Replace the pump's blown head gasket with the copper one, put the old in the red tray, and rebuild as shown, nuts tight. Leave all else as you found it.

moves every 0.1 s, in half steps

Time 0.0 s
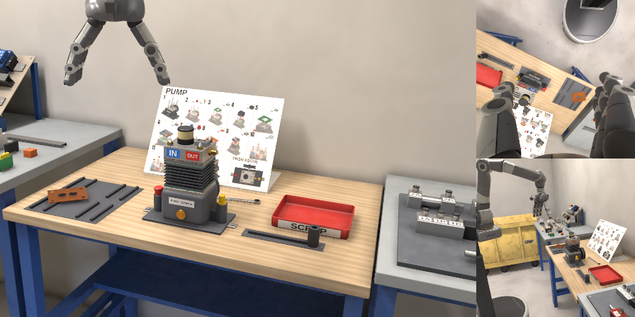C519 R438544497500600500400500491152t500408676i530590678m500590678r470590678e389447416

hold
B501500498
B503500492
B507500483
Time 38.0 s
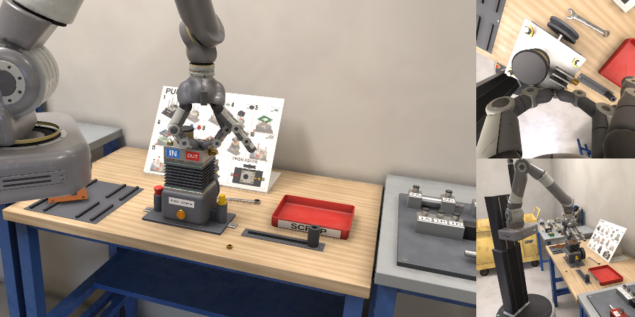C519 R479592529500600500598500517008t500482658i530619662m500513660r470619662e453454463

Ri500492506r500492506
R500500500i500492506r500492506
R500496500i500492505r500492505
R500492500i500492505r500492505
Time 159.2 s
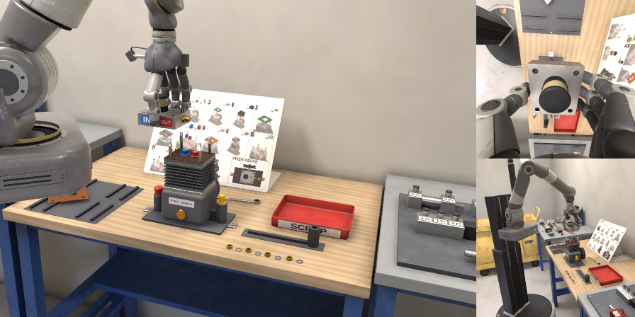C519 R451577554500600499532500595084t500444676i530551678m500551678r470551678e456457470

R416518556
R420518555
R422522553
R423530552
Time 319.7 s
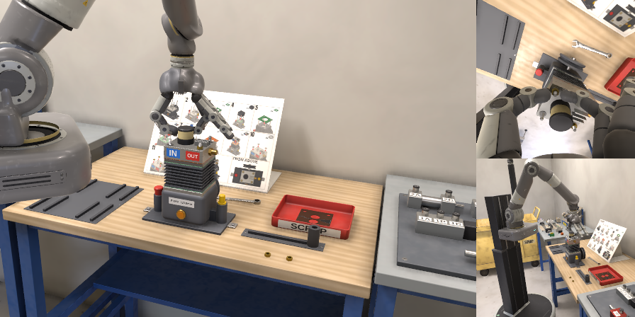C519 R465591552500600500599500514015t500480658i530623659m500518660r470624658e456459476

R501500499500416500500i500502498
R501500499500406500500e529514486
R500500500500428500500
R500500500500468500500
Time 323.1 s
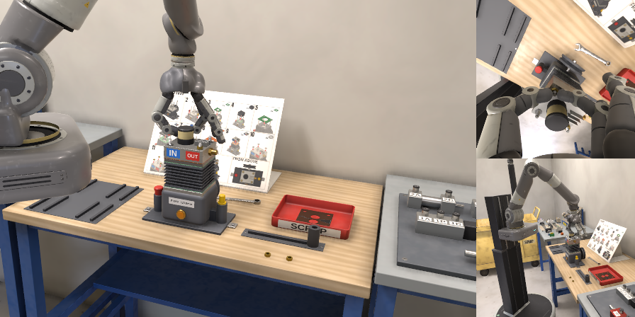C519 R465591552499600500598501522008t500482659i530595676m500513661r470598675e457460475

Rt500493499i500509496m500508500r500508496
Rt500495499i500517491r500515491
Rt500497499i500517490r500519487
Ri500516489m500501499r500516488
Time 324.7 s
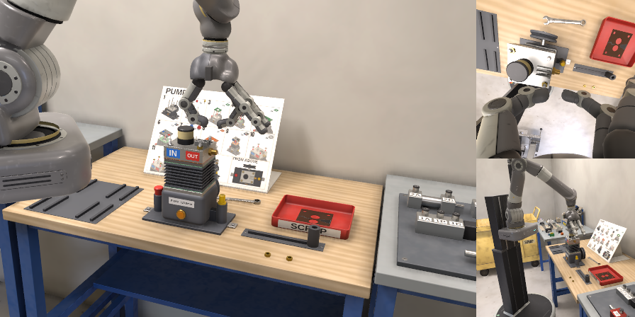C519 R488579529499600500598501479021t500477658i530625657m500521660r470624657e449452459

R576520426500538500500
R575520427500538500500e521510474
R575522427499540499500e526512475
R575526427499540499500
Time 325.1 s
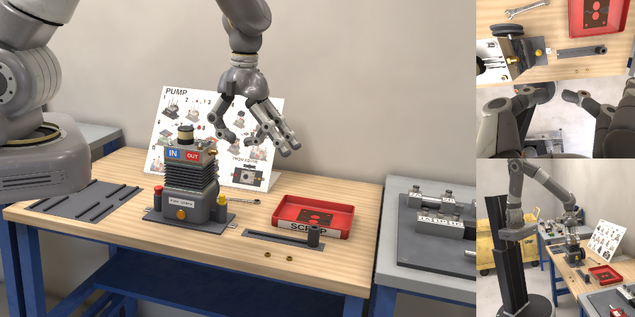C519 R504584512499600500587501450021t500477658i530625657m500521660r470624657e454454454

R572534430499542499500
R565548438499546499500
R553568448499548499500
R538588464500548497500
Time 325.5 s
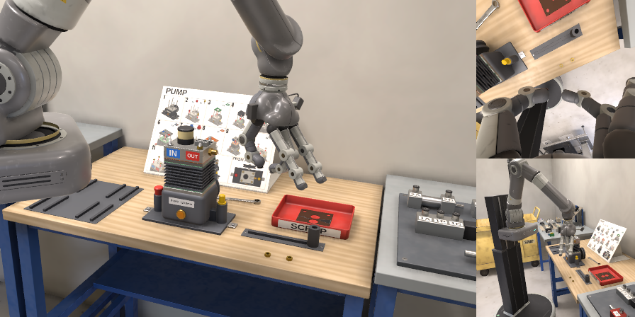C519 R518595498499600500564501423021t500477658i530625657m500521660r470624657e463460451

R519600482500546497500e556544516
R507604493499542499500e556548524
R501606499499540499500e551552536
R497600503500536497500e544550540
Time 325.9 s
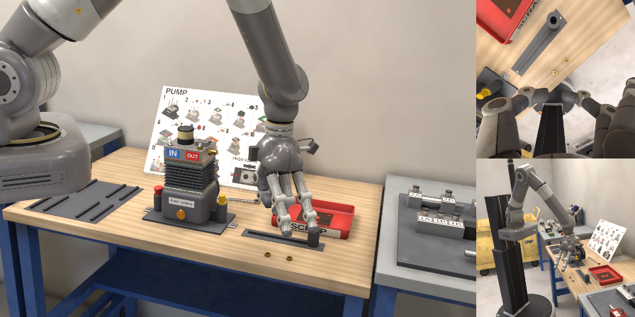C519 R521619495498600500535500406021t500477658i530625657m500521660r470624657e476471456

R497588503500532497500e537546539
R497570503500526497500e528540534
R497552503500520497500
R499534501501512499500
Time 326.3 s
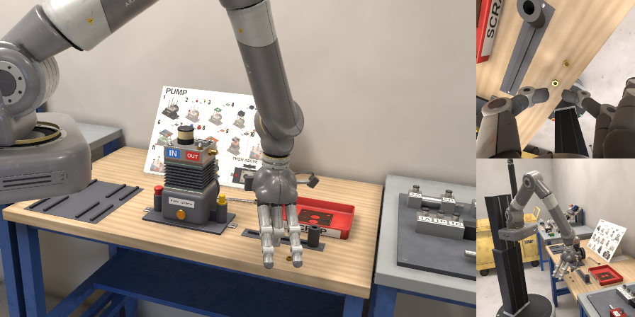C519 R521635495499600500514500401021t500477658i530625657m500521660r470624657e483481463

R500520500
R500512500500502500500
hold
hold
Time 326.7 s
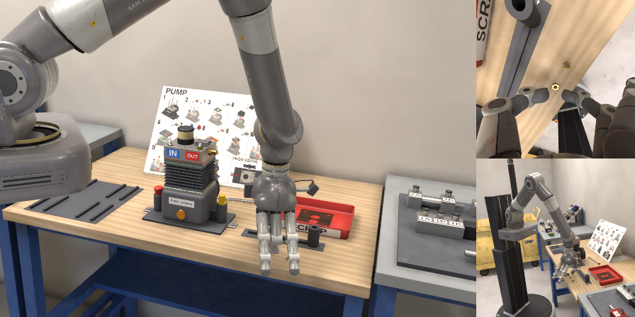C519 R521638495499600500511500401021t500477658i530625657m500521660r470624657e485483464

R500500500
hold
hold
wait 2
R499514499500498500500
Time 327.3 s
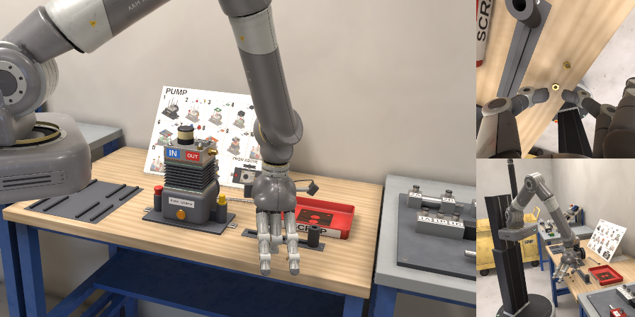C519 R521638495499600500512500401021t500477658i530625657m500521660r470624657e485483464

R499528499
R499530499
R500520500
hold
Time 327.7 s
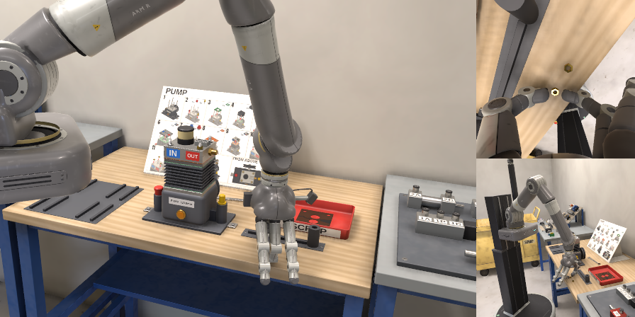C519 R521644495499600500512500401021t500477658i530625657m500521660r470624657e487487466

R500502500
hold
hold
Rt500504500m500496500
Rt500505500m500495500
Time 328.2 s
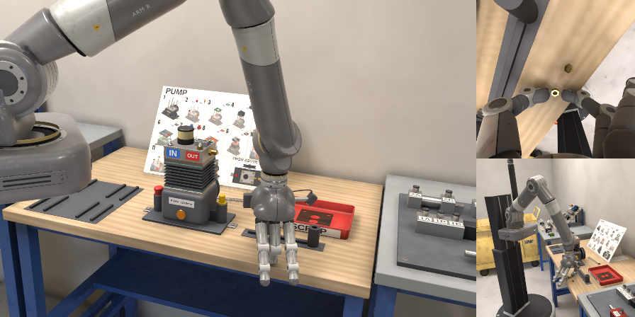C519 R521644495499600500512500401017t500479658i530625657m500519660r470624657e487487466

Rm500495500
Rt500504500m500495500
Rt500503500m500495500
Rt500504500m500495500
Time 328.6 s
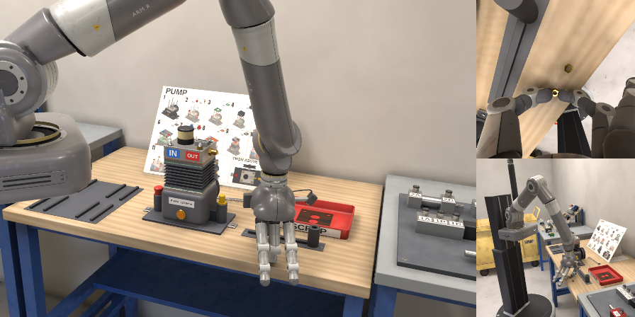C519 R521644495499600500512500401007t500483658i530625657m500513660r470624657e487487466

Rt500504500m500495500
Rt500500499i500499501m500498499r500499501
Rt500502498i500496503m500496497r500495504
Ri500494505r500493506
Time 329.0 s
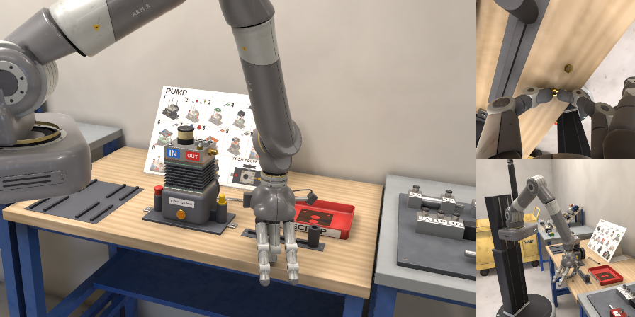C519 R521644495499600500512500401006t500483658i530622659m500512660r470622659e487487466

R500498500t500504498i500492506m500494497r500492506
R500486500i500492506r500492506
R500470500t500505498i500492506m500493497r500492506
R499452499t500505497i500492505m500492496r500492505
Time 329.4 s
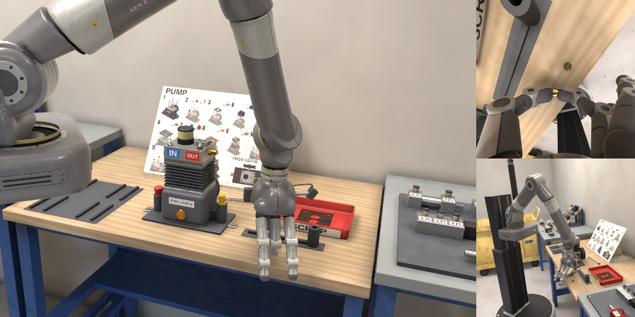C519 R521639495499600500512500401006t500483658i530612666m500512660r470612667e486484465

R500434500i500492505r500492505
R500416503500498500500i500492505r500492505e462446473
R496406504500496500500i500492505r500492505e453442471
R489402512500494500500i500492505r500492504e448442480
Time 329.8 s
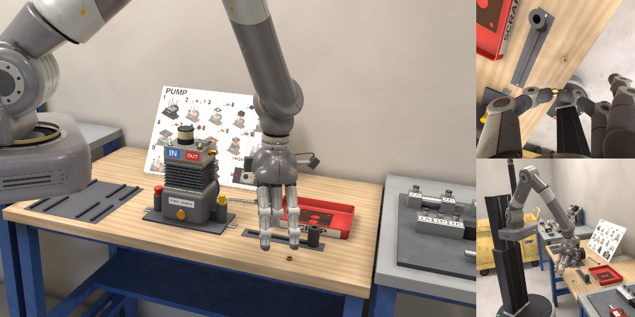C519 R520620496500600500514500401006t500483658i530602673m500512660r470602673e477472460

R480406525499488501500i500493504r500493503e447446487
R471414541499482501500r500494503
R461424551500478500500
R452436562501472501500
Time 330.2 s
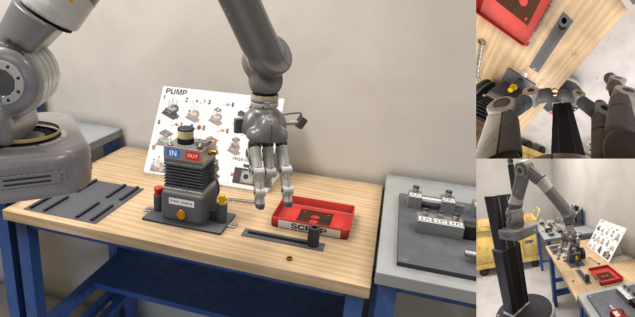C519 R513601505501600500529500404006t500483658i530597676m500512660r470595676e464461460

R448446569500468503500
R448452572499468501500
R445454572500468500500e472486513
R442454572501468501500
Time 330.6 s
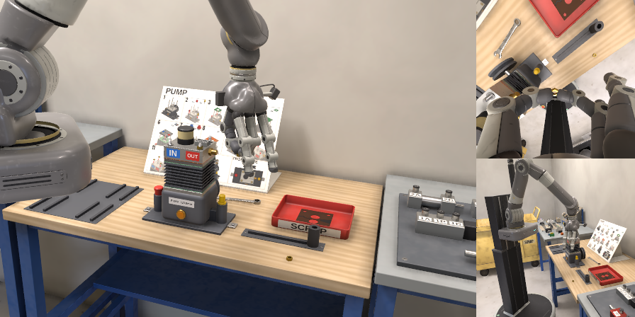C519 R501590522501600500552500414006t500483658i530597676m500512660r470595676e456456463

R445454572500468503500
R445456575499466501500
R445458572500468500500
R448472566501470501500
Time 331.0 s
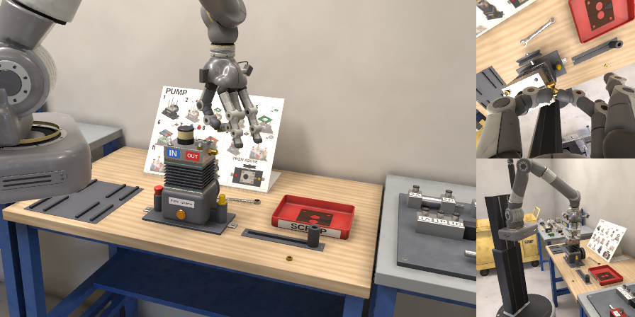C519 R489581538501600500571499430006t500483658i530597676m500512660r470595676e450454467

R456490557501474501500
R472516537501484501500
R488534516501494501500
R497530503500498500500e523514507
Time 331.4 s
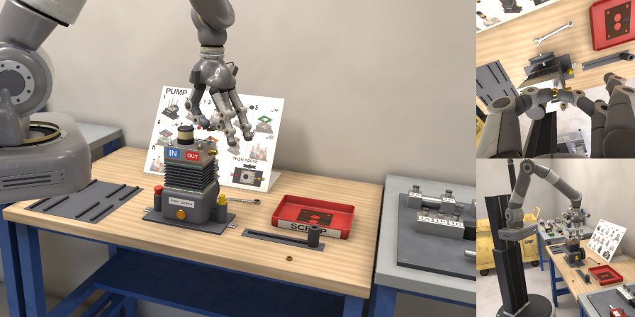C519 R483585545500600500579500438006t500483658i530597676m500512660r470595676e452456472

R501518499e517510502
R501508499e506504500
R499504499e501502501
hold
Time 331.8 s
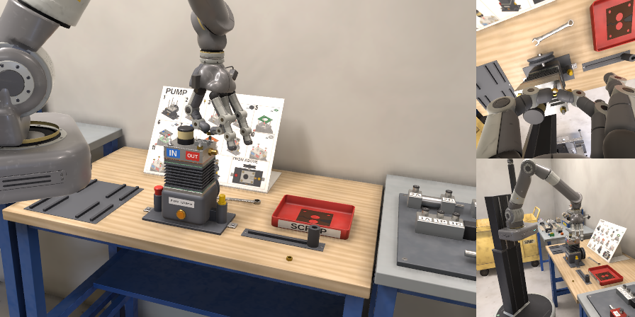C519 R484587545500600500579500438006t500483658i530597676m500512660r470595676e454457472

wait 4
R503500500
R503502500
R501506501
R500506500
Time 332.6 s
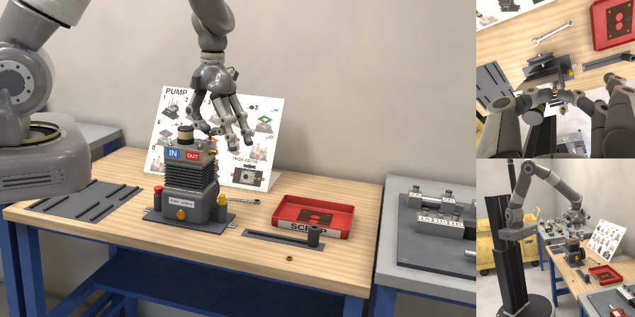C519 R484587545500600500579500438006t500483658i530597676m500512660r470595676e455457473

R500506500
R500508500
R500508500
R500506500
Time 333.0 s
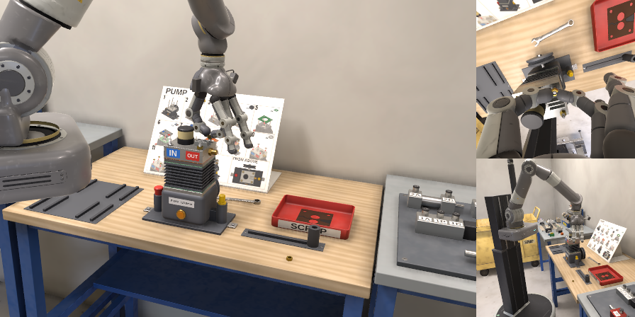C519 R484589545500600500579500438006t500483658i530597676m500512660r470595676e456458473

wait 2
Rt500504498i500499500m500493497
Rt500501499m500498499
Rt500499500i500501500m500501500
Rt500498500i500501500m500502500
Rt500496500m500504500
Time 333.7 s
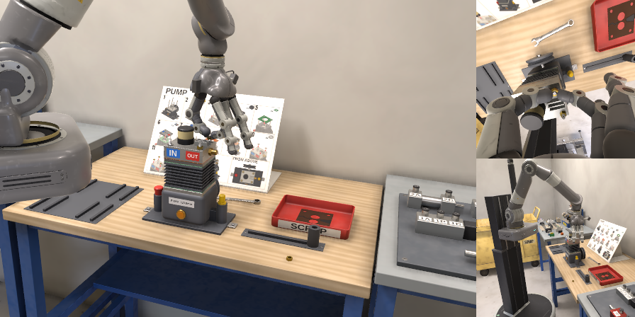C519 R484589545500600500579500438007t500483658i530597676m500513660r470595676e456458473

Rt500494500i500511494m500507500r500512494
Rt500496500i500519488m500506500r500517491
Ri500519487r500517490
Ri500513490r500515490
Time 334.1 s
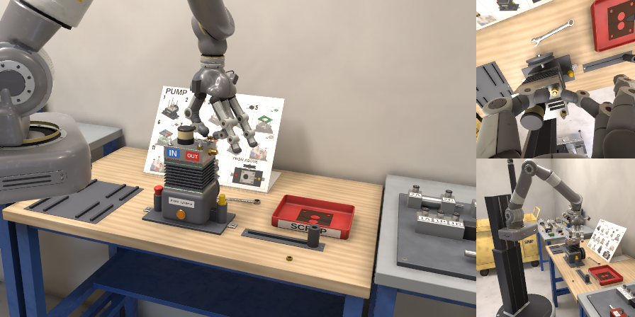C519 R484589545500600500579500438018t500478658i530614666m500519660r470610668e456458473

Ri500510492r500512490
Rr500510492
R497504500499500499500i500504496
R497510497497500497500i500502498
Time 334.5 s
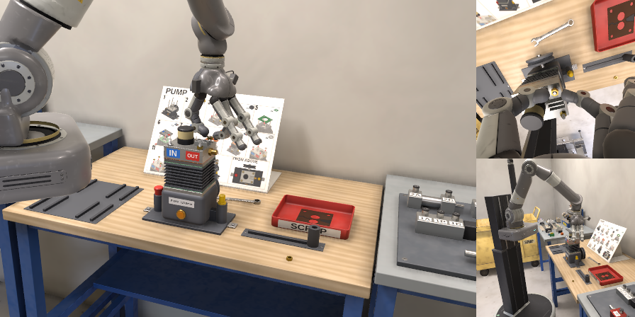C519 R484590545501600500579499438019t500477658i530623658m500520660r470624658e456458474

R499512486r500501499
R505508477
R513502495
R522500517
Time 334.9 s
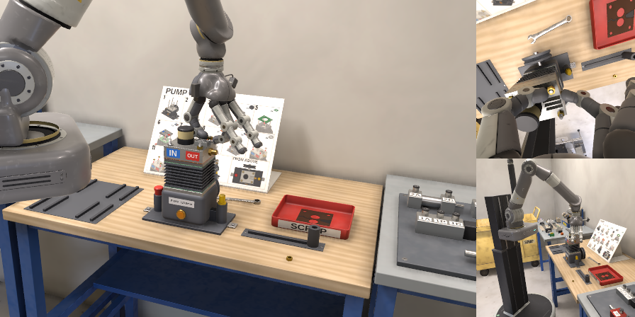C519 R484591543501600499579498438021t500475659i530624657m500520660r470623658e456458474

R536502514t500503499r500502498
R540502501
R516500515t500505498
R483500539
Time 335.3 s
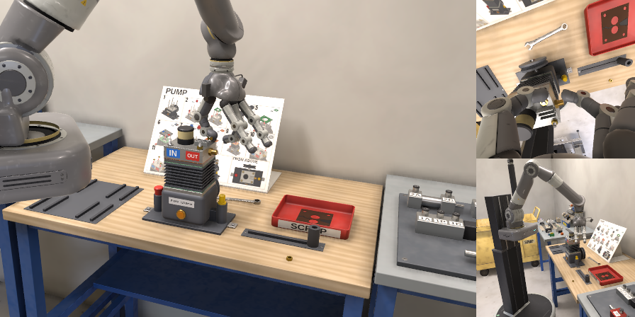C519 R490592546501600499579498438020t500476659i530624657m500520660r470623659e459461476

R455500537
R447498517t500500499
R471496493t500499500
R502498480
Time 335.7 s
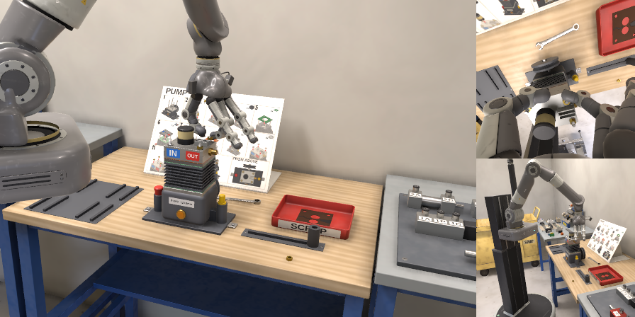C519 R482591551502600499579498438019t500478657i530624657m500520661r470623659e456460479

R503502470
R493502464
R498500460m500499499e498490476
R514500467e503494476
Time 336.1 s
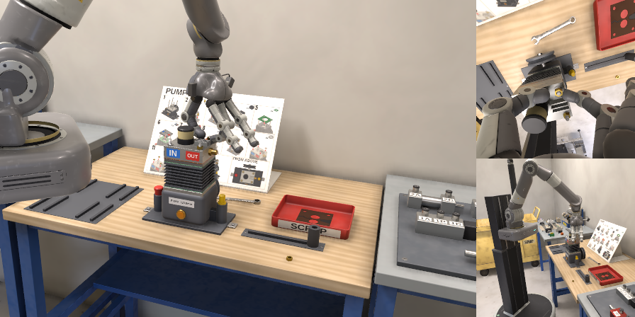C519 R482592544502600499579498438020t500478658i530624657m500521661r470623659e455458475

R525500493m500499499
R526500519
R537500515
R540502501t500503499
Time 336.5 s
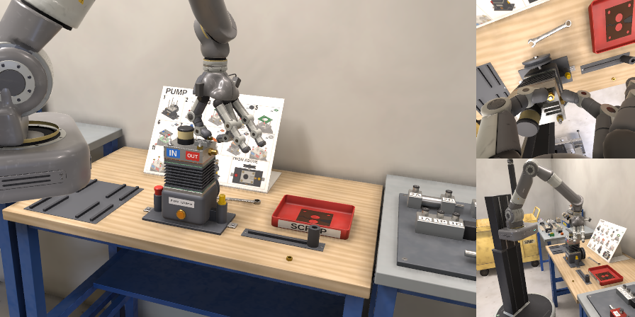C519 R487592545501600499579498439022t500475659i530624657m500520660r470623659e458460475

R516500515t500504499
R482502538t500505499
R455500537t500503499
R446500518t500501500
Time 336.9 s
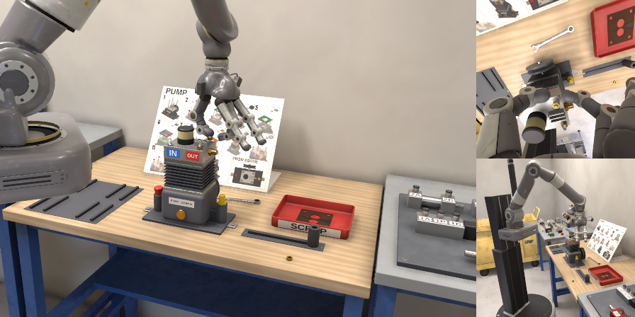C519 R485592551501600498579498438018t500479658i530624657m500520660r470623659e458461479

R474498493t500499500
R503498479
R501502469m500500501
R493500464e496490478
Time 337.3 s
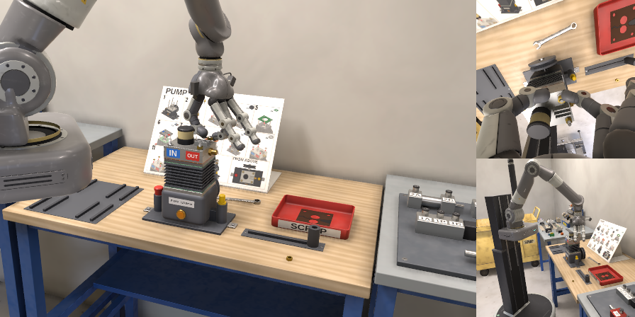C519 R483592548502600499579498439020t500478658i530624657m500521660r470623659e456459477

R500500462
R517502467m500497499
R524502495
R525500520
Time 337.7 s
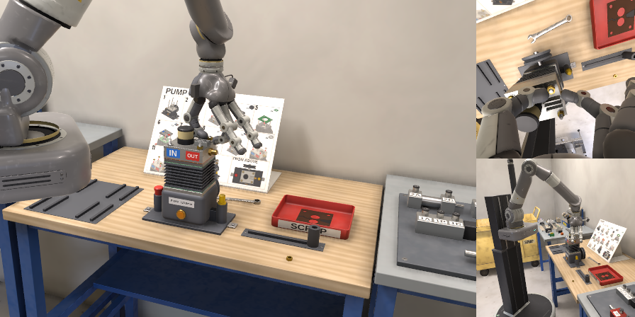C519 R484592543501600499579498438021t500476658i530624657m500520660r470623659e456458474

R536500514
R540502501
R516500515t500504499
R485500537
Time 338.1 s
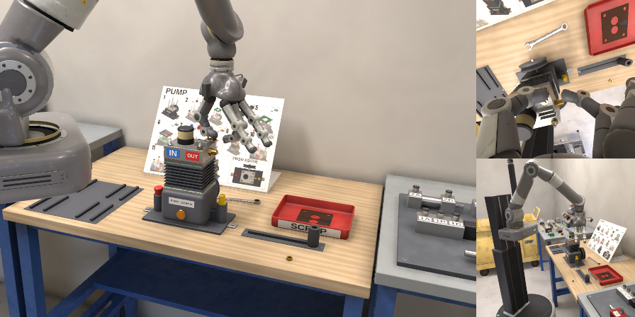C519 R490592546501600499579498438020t500476658i530624657m500520660r470623659e459461476

R456500539
R446500518t500501500
R473498491t500499500e490492493
R503498479e501496484
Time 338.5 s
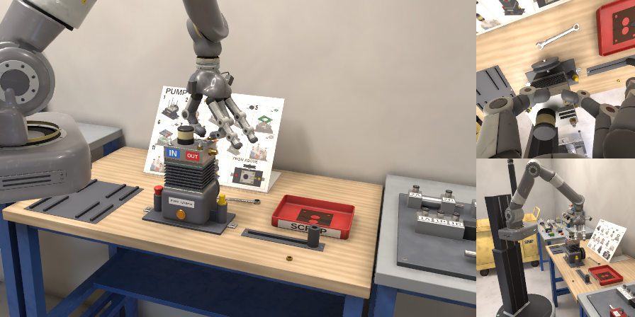C519 R482591551502600499579498439018t500478658i530624657m500519660r470623659e456460479

R503502467m500501500e498492482
R494502465e492490482
R496502475e497494489
R508502491m500499500e504500496
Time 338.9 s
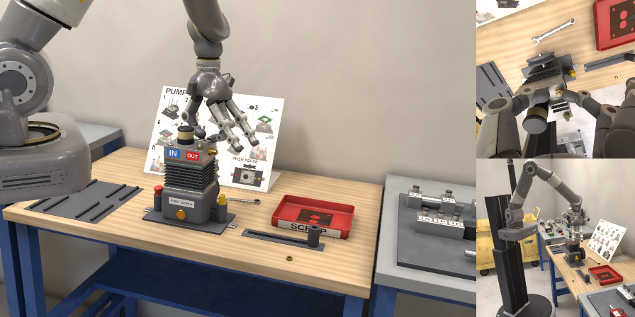C519 R482591545502600499579498438020t500478658i530624657m500521660r470623659e455459475

R511502499e504502498
Re503502500
hold
hold
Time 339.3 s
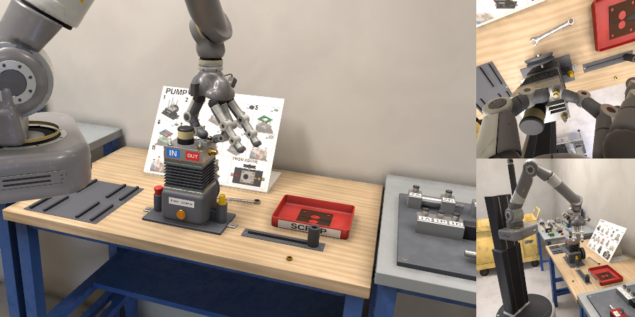C519 R483592545501600499579498438020t500478658i530624657m500521660r470623659e456459475

R504500484
R506500473
R514498494
R522500517
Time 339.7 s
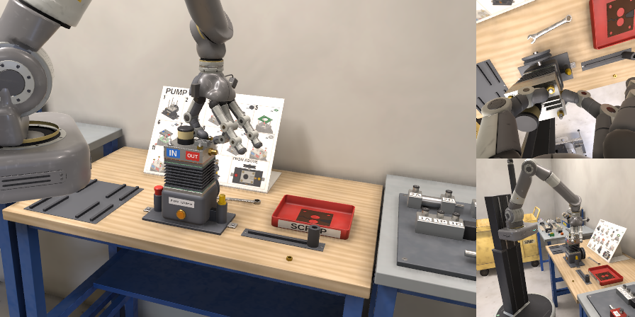C519 R484591542501600499579498438022t500476658i530624657m500521660r470623659e456458474

R535502515t500503499
R540502501
R516500515t500504499
R485500537
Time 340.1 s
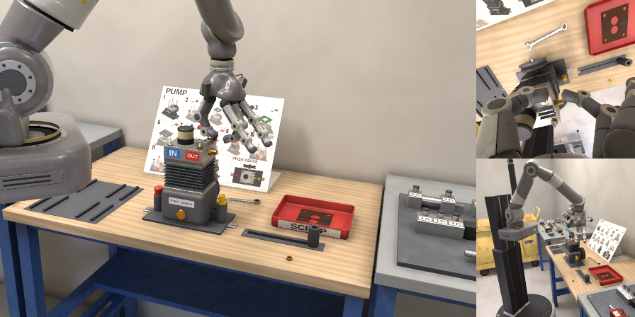C519 R490592546501600499579498438021t500477658i530624657m500521660r470623659e459461476

R455500537
R446500518t500500499
R471498493t500499500e491492495
R503500479
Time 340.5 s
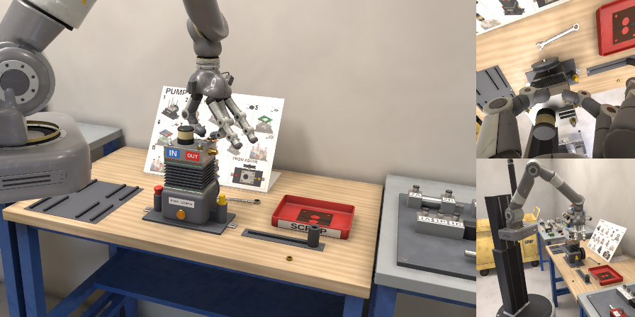C519 R482591551502600499579498439019t500478657i530624657m500520660r470623659e456460479

R504502469
R494502465
R500502462
R515502465m500498500
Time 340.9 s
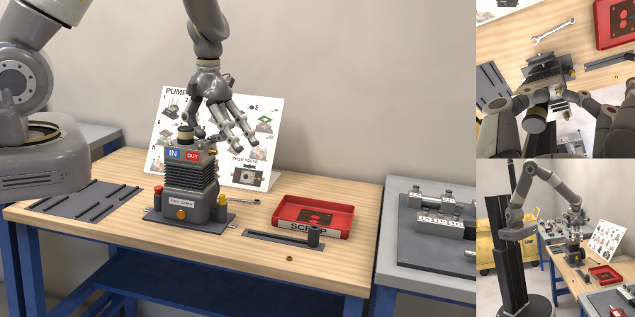C519 R482592544502600499579498438020t500478658i530624657m500521660r470623659e455458475

R525500493
R525500520
R535500515
R540502501t500503500
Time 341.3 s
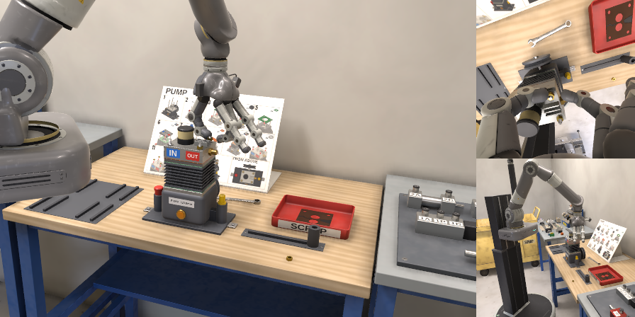C519 R487592545501600499579498438022t500475659i530624657m500520660r470623659e457460475

R516500515t500504499
R483502539
R455500537e492504520
R447500517t500500499e483494506
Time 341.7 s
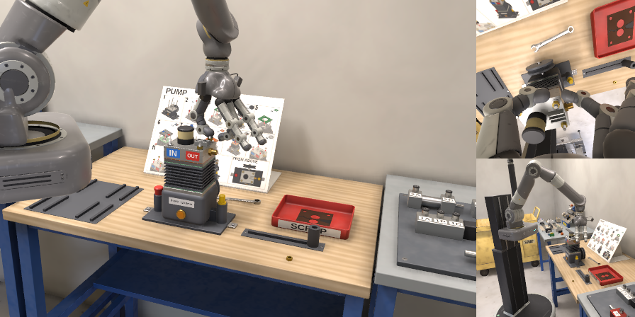C519 R485592551501600498579498438018t500478658i530624657m500520660r470623659e458461479

R473498491t500499500e487490496
R503498479e497492489
R504502469e498492485
R496504463m500502501e493490480
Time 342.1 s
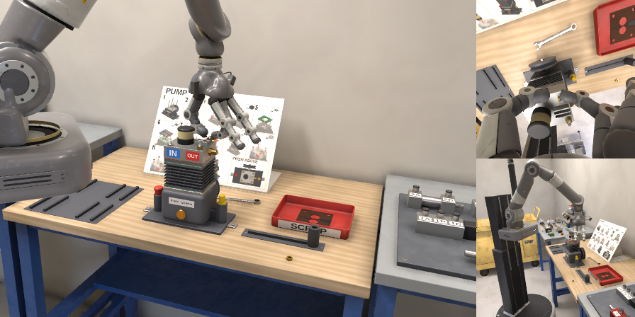C519 R483591549502600499579498439016t500478658i530624657m500517659r470623659e456459477

R498504452e493490478
R504502442m500506502e498490476
R508502459m500510503e505500488
R523496513m500503501
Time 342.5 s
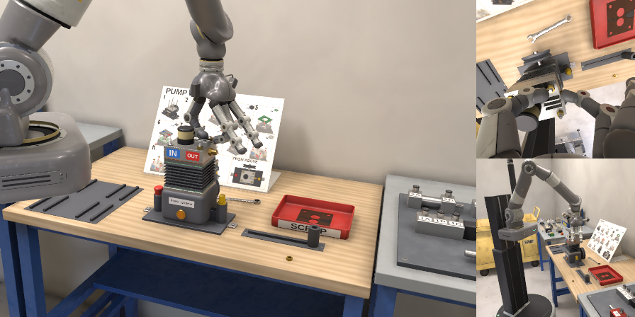C519 R484591542501600499579498438022t500476659i530624657m500521660r470623659e456458474

R536504520t500502499m500499500
R541504505t500503499
R518500513
R483500536t500504500
